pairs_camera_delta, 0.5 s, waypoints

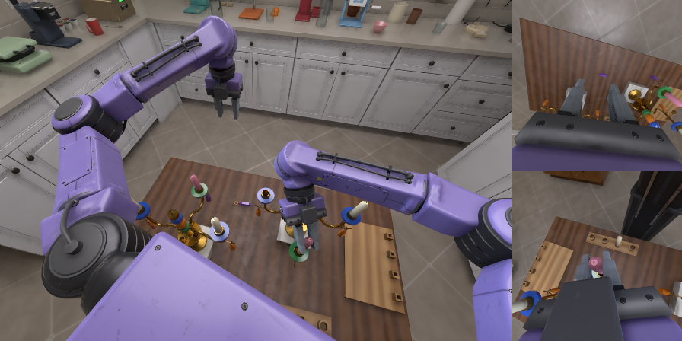R 126 181 476, 19 96 20, -97 22 -14, 22. L -88 -185 627, 0 58 81, 99 14 -10, 42. Base. Head 29 54. Camera 808, 0 -58 -81

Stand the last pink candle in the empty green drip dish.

R: position x=+1 y=+7 z=+13 rotation rx=+0.0 ry=-0.4 rz=+0.3 grip=-10 | L: position x=+0 y=+0 z=+0 | base forward=+0 left=+0 turn_left=+0.0 | head pan=-0.1 tilt=+0.0
